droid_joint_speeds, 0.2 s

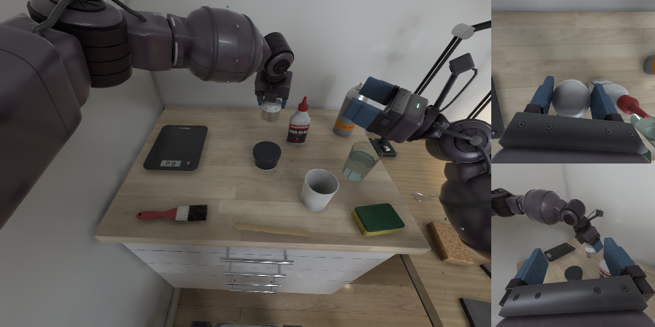R joints 17 42 1 124 -81 33 -40, 560 -213 268, 57 81 14, 82 -58 1, 94. L joints 100 24 -91 66 78 -60 -123, 756 -58 148, 43 -8 -90, -20 -98 -1, 61. Torso joints 234. Camera 185 3 474, 68 3 -74, 4 -100 0

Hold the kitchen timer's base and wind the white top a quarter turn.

[-0.03, 0.01, 0.05, 0.02, 0.04, 0.02, -0.02, 0.00, -0.21, -0.29, -0.25, -0.69, -0.16, 0.20, 0.51, 0.46, -0.002]
